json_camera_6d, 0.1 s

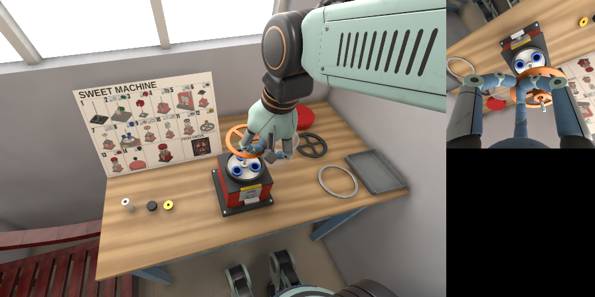R 89 3 463, -3 54 84, -75 -56 34, 4, tips 0 -17 133, 5 4 133, -6 4 132. Base. Camera 619, 0 -62 -79
{"arm": {"position": [0.089, 0.003, 0.463], "rotation": [-0.657, 0.621, -0.428, -0.754, -0.563, 0.339], "gripper": 0.004, "thumb": [0.000, -0.017, 0.133], "index": [0.005, 0.004, 0.133], "middle": [-0.006, 0.004, 0.132]}, "base": [0.000, 0.000, 0.000]}

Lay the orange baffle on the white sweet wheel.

{"arm": {"position": [0.089, 0.006, 0.468], "rotation": [-0.657, 0.621, -0.428, -0.754, -0.564, 0.338], "gripper": 0.000, "thumb": [0.000, -0.006, 0.126], "index": [-0.007, -0.004, 0.121], "middle": [0.007, -0.004, 0.121]}, "base": [0.000, 0.000, 0.000]}
